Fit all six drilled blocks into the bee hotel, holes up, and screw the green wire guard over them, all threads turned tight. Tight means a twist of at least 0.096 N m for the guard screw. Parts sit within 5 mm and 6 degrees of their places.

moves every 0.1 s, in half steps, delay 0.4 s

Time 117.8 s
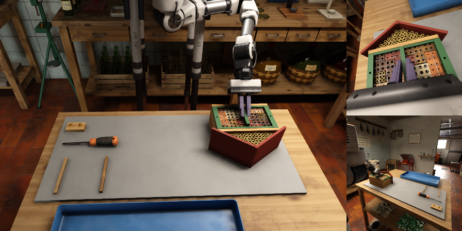C543 R572660427504571429400500494011e585605556

R502484501
R497466501
R475452498503496503500
R449450494506494506500e503456476
R417470491512492510500
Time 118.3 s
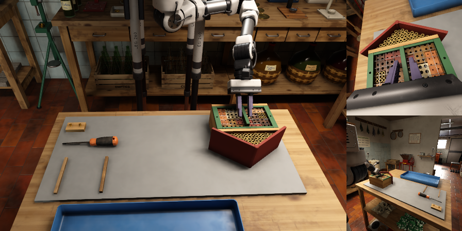C543 R572660427504571429400500494026e585605556

R398496491515488511500
R385512491515486511500
R385514491515486511497
R383512490515486513497e513486387
R383512490517486514500
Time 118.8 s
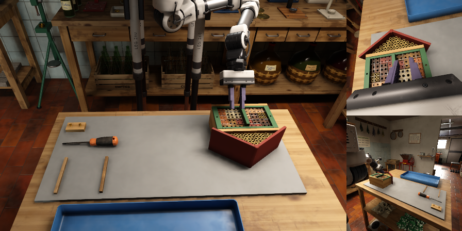C543 R560651426504575434401496489026e585596552

R385512493517484512500
R384514495516484509500
R384512495516484509500
R385512497516484509500
R387512500516484509500e449492362
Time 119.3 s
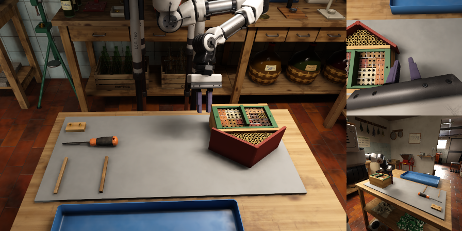C543 R531654424503584445404488476023e589594525

R386514504516484509500e439494367
R383512505516484509500e429498373
R382512507518484510500
R384512509517482507500
R385512512517482507500
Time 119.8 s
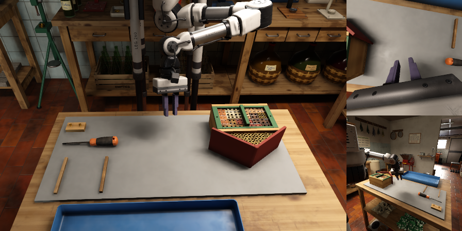C543 R501657423503591458409485460023e582592489

R386512514517482505500
R386512516517482505500
R385512518515482505500
R386512521515484505500
R386512521517484505500
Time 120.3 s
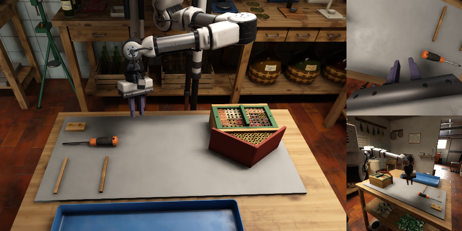C543 R472660425502596472418486445023e561593459

R386512521517482505500
R386510521516482503500
R388512521516482503500
R402526519514484502500
R422542513510488501500
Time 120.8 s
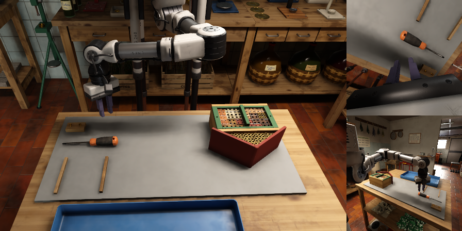C543 R443663430501599487428492431023e534597441

R453548508506492502500
R480542504
R497524501
R500508500
hold
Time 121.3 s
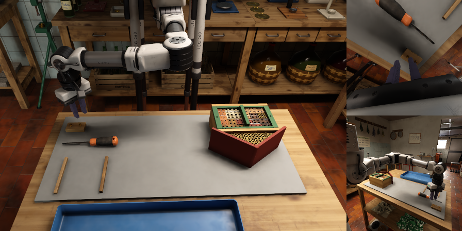C543 R418670435501600499438500422023e509603434

R500500500
R501502498500500500497
R499510497
R497518495
R497526495
R497530495
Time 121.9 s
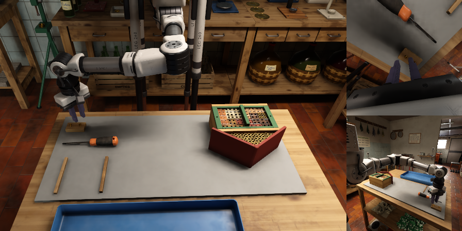C543 R417674435500600500439500421023e506607434

R499528497
R500520500
R499510502
hold
hold
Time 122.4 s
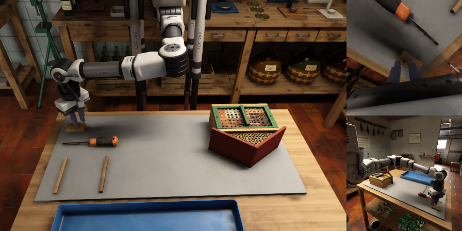C543 R416680434500600500439500421020e506609434

R501500498500500500480
hold
R500500500
hold
hold
hold
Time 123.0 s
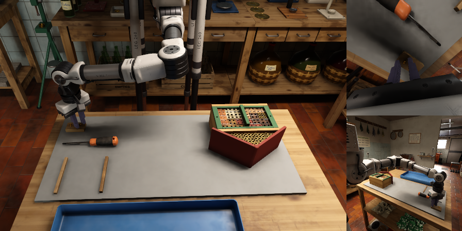C543 R416682434500600500439500421020e505610434

hold
hold
R500484500
R501462498
R504432499
R513412500500496500500
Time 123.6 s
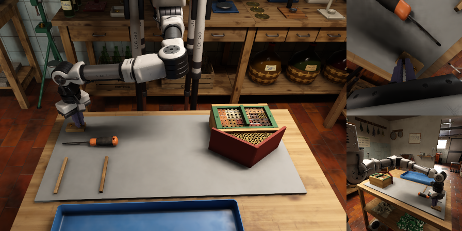C543 R416682434500600500439500421008e505610434

R532402498500490500500
R556408497501484498500e560458510
R580428498503476499500
R597452499502470501500
R609474499500466500500
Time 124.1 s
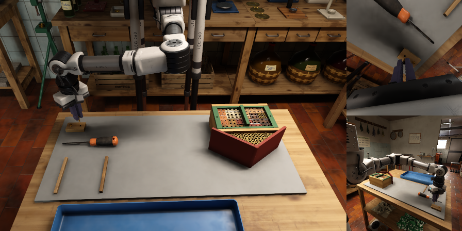C543 R417670434500600499440499420008e507604434

R614486498500466500500
R614494496501466498500
R614496496501466498500e605502552
R614494498501466498500
R614494498500464500500
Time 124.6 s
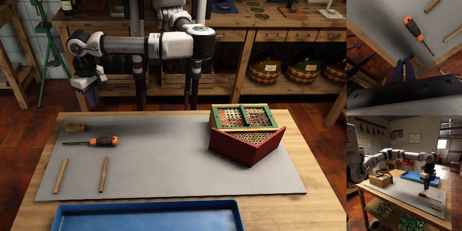C543 R438654433500600500458499409008e528596439

R616494499500464500500
R616496497500466500500
R614496496503466499500
R614496498503466499500e575504589
R614496498501466498500e568508591
